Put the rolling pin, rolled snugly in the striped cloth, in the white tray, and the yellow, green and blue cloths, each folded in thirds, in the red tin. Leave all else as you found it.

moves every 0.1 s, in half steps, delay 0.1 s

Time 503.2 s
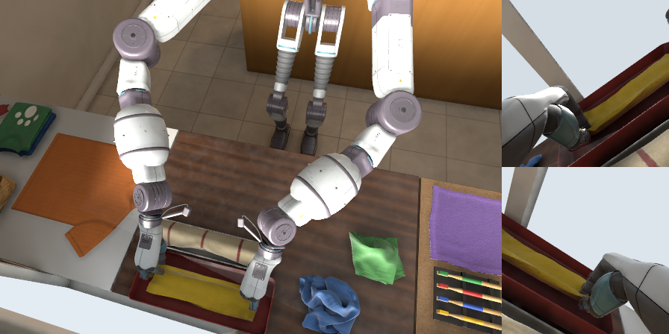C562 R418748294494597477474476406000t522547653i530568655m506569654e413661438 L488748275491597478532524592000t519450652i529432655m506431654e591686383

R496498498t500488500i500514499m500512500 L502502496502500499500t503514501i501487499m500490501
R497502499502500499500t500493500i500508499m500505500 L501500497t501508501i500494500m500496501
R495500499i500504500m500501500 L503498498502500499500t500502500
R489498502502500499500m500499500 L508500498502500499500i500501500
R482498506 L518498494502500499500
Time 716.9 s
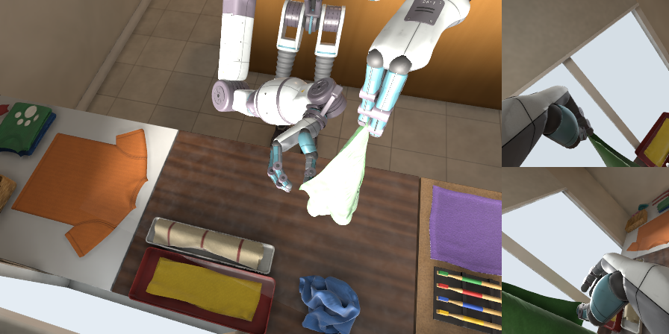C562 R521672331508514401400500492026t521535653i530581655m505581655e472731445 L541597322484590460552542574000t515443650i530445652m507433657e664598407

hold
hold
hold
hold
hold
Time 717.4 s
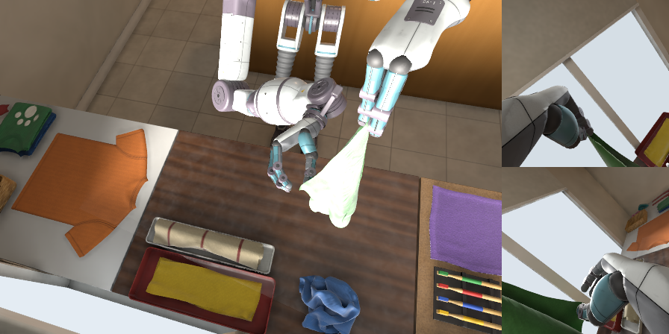C562 R521672331508514401400500492026t521535653i530581655m505581655e472731445 L541597322484590460552542574000t515443650i530445652m507433657e664598407

R499500498500498500500t500504500i500497500m500496500
R501500497500496500500t500506500i500495500m500494500
R503500498500492500500i500495500m500494500
R505500497500490500500t500505500i500494500m500494500
R503500498500490500500t500504500i500495500m500494500e481498504
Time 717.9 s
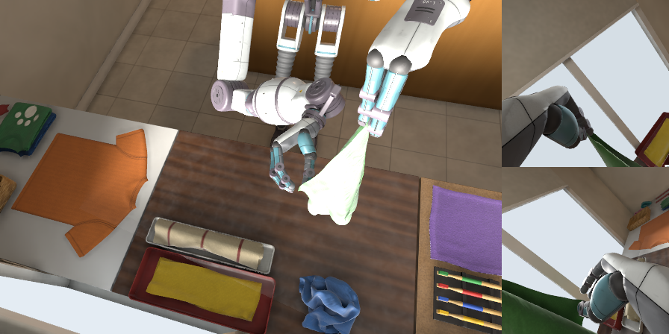C562 R522672330513514402401500487014t521541653i530576655m505575655e471731446 L541597322484590460552542574000t515443650i530445652m507433657e664598407

R503500498500490500500t500504500i500494500m500494500e482498501
R503500498500492500500t500505500i500494500m500494500e485498502
R503502498500494500500t500505500i500494500m500494500
R506498499500494500500t500505500i500494500m500494500
R507500500500494500500t500505500i500494500m500493500
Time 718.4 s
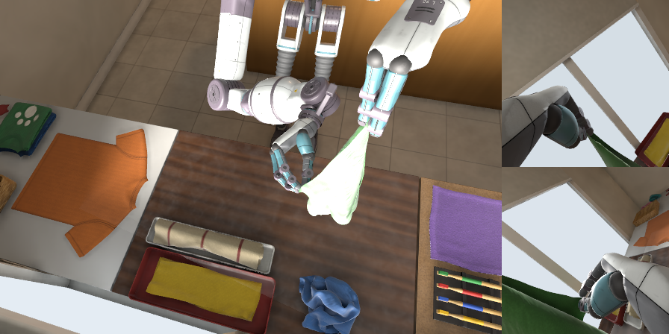C562 R523672329519514403402500481000t521548653i530567655m505565655e468731446 L541597322484590460552542574000t515443650i530445652m507433657e664598407

R504500500t500505500i500493499m500495499
R503500501500498500500t500505500
R502500499500498500500t501506498i500494498m501498499
Rt502518493i499487495m501495497
Rt503528488i498480491m501491495
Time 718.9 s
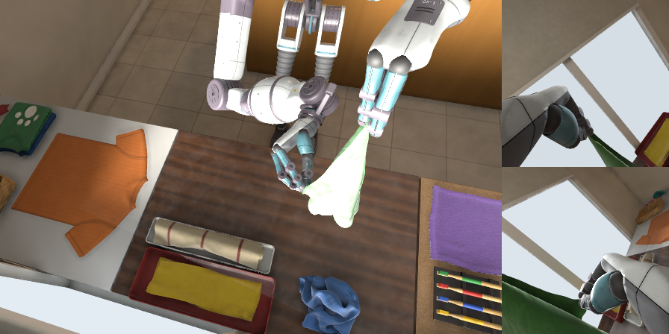C562 R524672329521514403402500478000t521550654i530563655m506560655e467731447 L541597322484590460552542574000t515443650i530445652m507433657e664598407

Rt504531487i498478490m501491495
hold
Ri495481491
hold
hold
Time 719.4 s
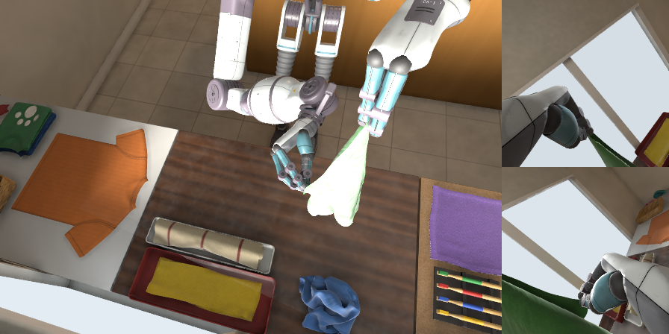C562 R524672329522514403402500478000t520553653i529563655m507559654e467731447 L541597322484590460552542574000t515443650i530445652m507433657e664598407

Ri499478490
hold
R497500502
R492498507502498503500 L499504503502500499500
R485494511506494506500 L500506504
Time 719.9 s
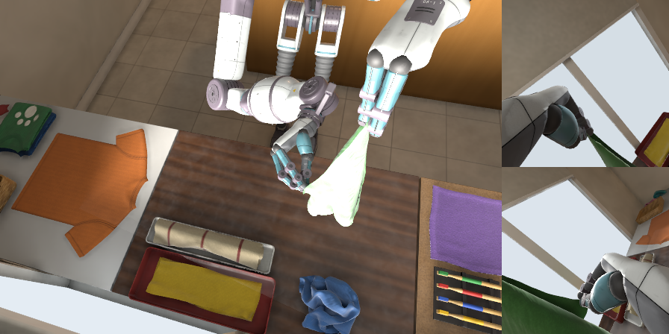C562 R523672330522515404402500478000t520554653i532562655m507559654e467731447 L541597322484590460552542574000t515443650i530445652m507433657e664598406

R478490515509492508500 L500510504504498500500
R473490518510492510500e458488503 L500510504504496500500
R474490519511492512500e454486504 L500512504504496500500
R472490519511492512500e454484504 L501512506
R474490519511492512500t501498501i498502500m499505501 L501512506503498498500
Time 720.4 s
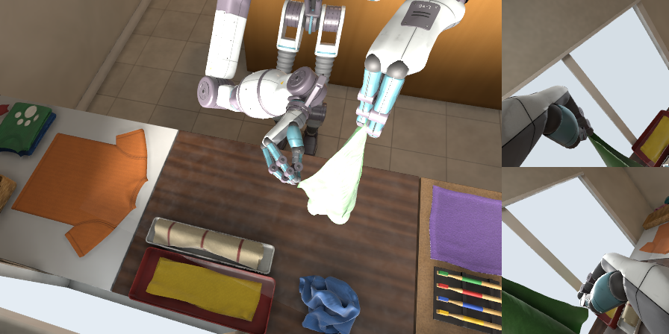C562 R517670334526525407405493471000t520554653i532562655m507559654e457728448 L541600323485592462551540577000t515443650i530445652m507433657e664599406

R478490517509492511500 L503510505503496498500
R482492513507492508500t501499500m499504500 L500508504
R486494508506494506500t501499499i500500499 L499506503503498501500
R493498504t501501499i500498499
hold
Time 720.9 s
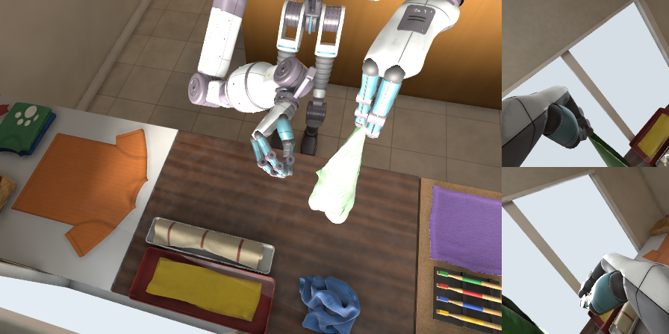C562 R513668338529532410407489465000t520552653i530565655m506564654e450726449 L541602324486592464549538579000t515443650i530445652m507433657e664599406

Rt501503499i500497499m500499500
hold
hold
hold
hold
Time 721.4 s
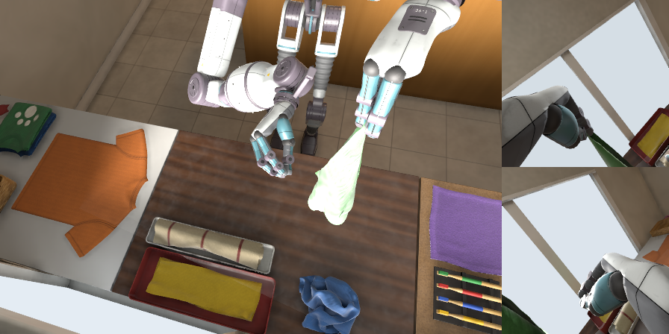C562 R513668338529532410407489465000t520552652i531565655m506564654e451726449 L542602324486592464549537579000t515443650i530445652m507433657e664599406

Rt501502499i500498499
hold
hold
hold
hold
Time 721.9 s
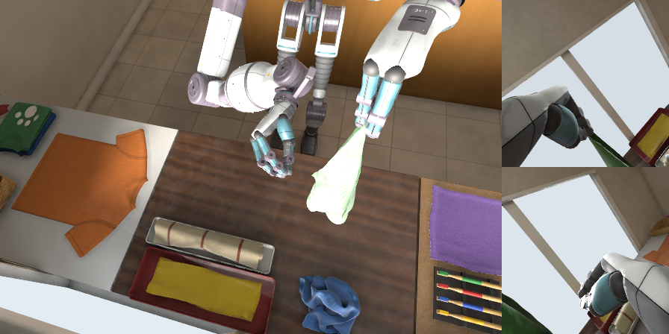C562 R513668337529532410407489465000t520552652i531565654m506563654e451726449 L542602324486592464549537579000t515443650i530445652m507433657e664599406

Ri499499500
hold
R502500503t501501500i500499500
R507504512498504497500t501496500i500504500m500505500
R515508522494506494500t501486501i501515502m500513501e516514507
R522512531493508492500t501482500i500516501m500517500e524520509
R526512533492510493500t500485500i500513499m500514500e529524511
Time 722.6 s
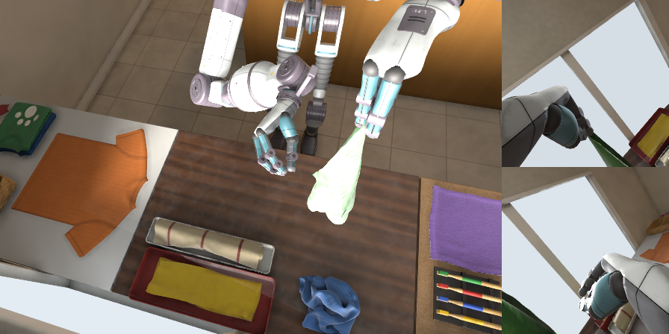C562 R515669340528529409406490468009t521544653i531574656m506572655e452728450 L542602324486592464549537579000t515443650i530445652m507433657e664599406

R529516534492512493500t500492500i499506499e538526513
R528514528491512492500e537524511
R526512517492510491500
R525512507493508492500 L500502500
R528510500494508494500t501501500i500499499
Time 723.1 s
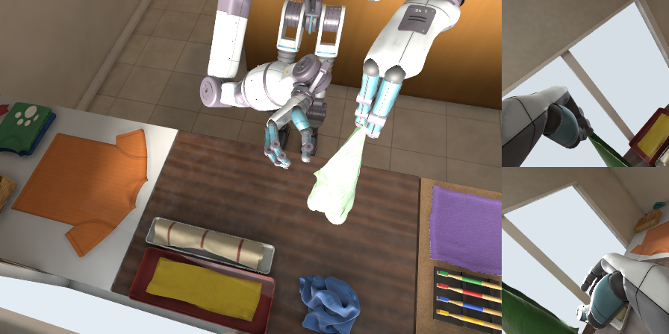C562 R521672347521521405403496478030t521532653i530583655m506582654e460734453 L542602324487592464549537579000t515443650i530445652m507433657e664599406

R530510496494508494500
R532510495494508494500e535506493
R530508496494506494500
R526508497495504496500
R519504496496504498500
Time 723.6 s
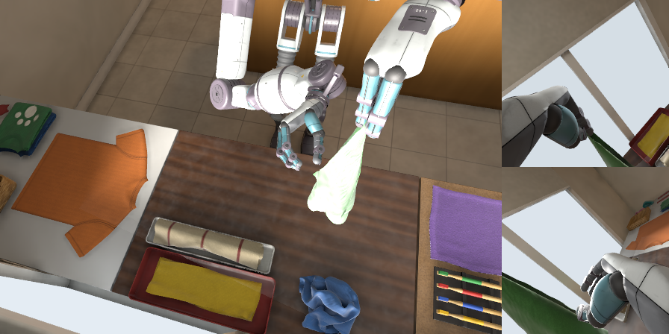C562 R529674346516515402401500484029t521533653i530582654m506583654e471736451 L542602324486592464549537579000t515443650i530445652m507433657e664599406

R510502497
R503500498
hold
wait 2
R504502495
R506502490
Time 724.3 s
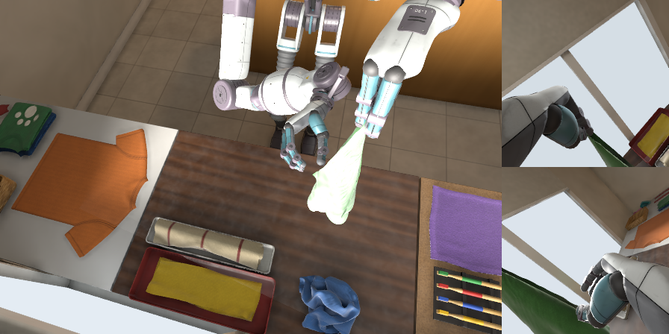C562 R530675346515514402401500485029t521533653i530582654m506583654e473736451 L542602324486592464549537579000t515443650i530445652m507433657e664599406

R510502485
R509502483
R508502482e505492488
R502502480e500492488
R500502479e499492491
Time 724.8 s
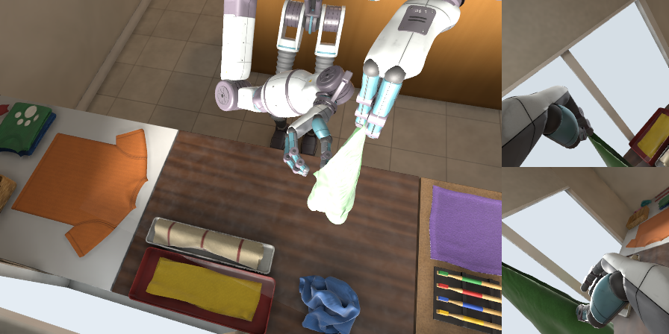C562 R532675342515514402401500485029t521533653i530582654m506583654e475735449 L542602324486592464549537579000t515443650i530445652m507433657e664599406

R497502479e500494493
R494498478e499492491
R493500476e498494492
R493500476e499492491
R493502476e500494493
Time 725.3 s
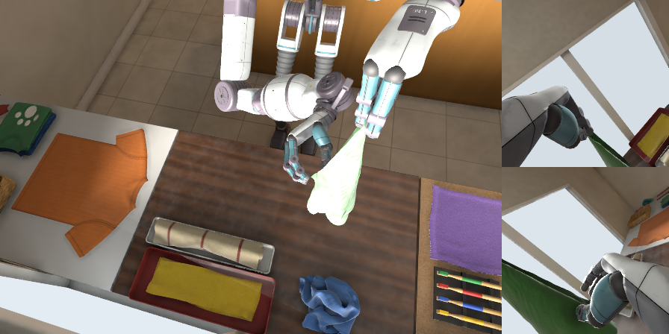C562 R531675336515514402401500485029t521533653i530582654m506583654e474733447 L542602324486592464549537579000t515443650i530445652m507433657e664599406

R494502478e499494494
R493500481e499494494
R492498482e497494495
R490500483e495496496
R490500487e494496497
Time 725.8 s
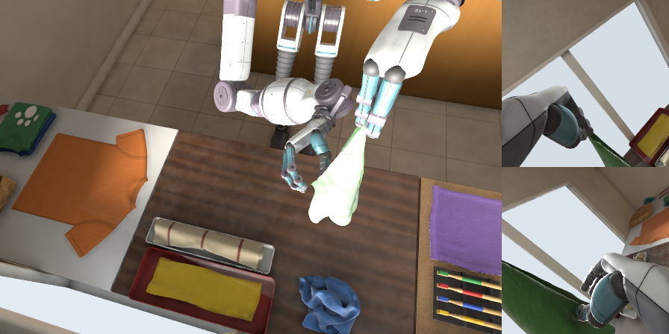C562 R530675330515514402401500485029t521533653i530582654m506583654e474732445 L542602324486592464549537579000t515443650i530445652m507433657e664599406

R489500493
R486498499
R483500503
R482500506
R480500505
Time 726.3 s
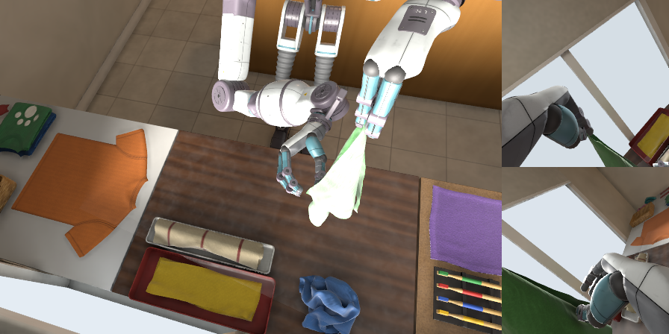C562 R527675329515514402401500485029t521533653i530582654m506583654e472732446 L542602324486592464549537579000t515443650i530445652m507433657e664599406

R481500504
R484502505
Re489498502
hold
R500498500
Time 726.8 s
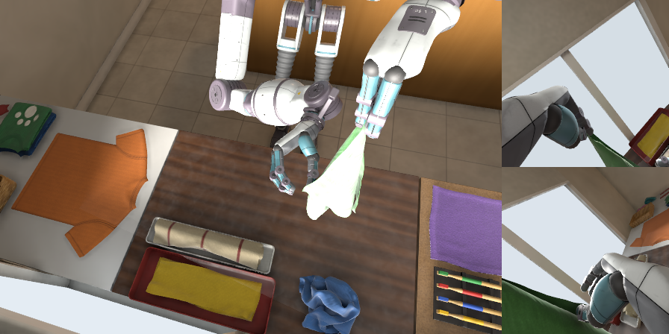C562 R523675331515514402401500485029t521533653i530582654m506583654e469732447 L542602324486592464549537579000t515443650i530445652m507433657e664599406

hold
hold
hold
hold
hold
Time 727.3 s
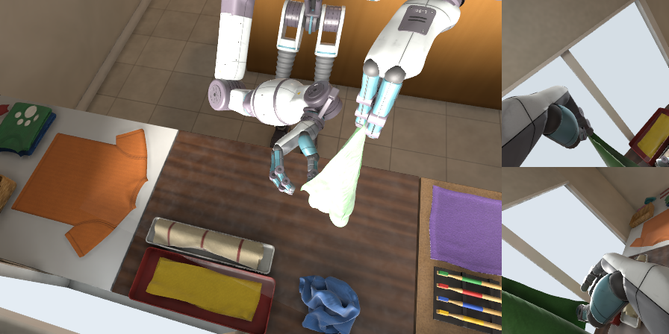C562 R523675331515514402401500485029t521533653i530582654m506583654e469732447 L542602324486592464549537579000t515443650i530445652m507433657e664599406

hold
hold
hold
hold
hold
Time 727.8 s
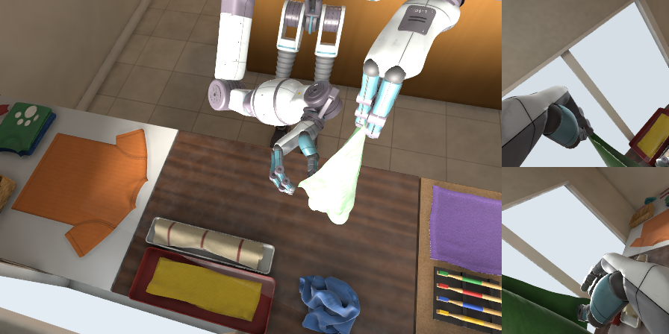C562 R523675331515514402401500485029t521533653i530582654m506583654e469732447 L542602324486592464549537579000t515443650i530445652m507433657e664599406

hold
hold
hold
hold
hold
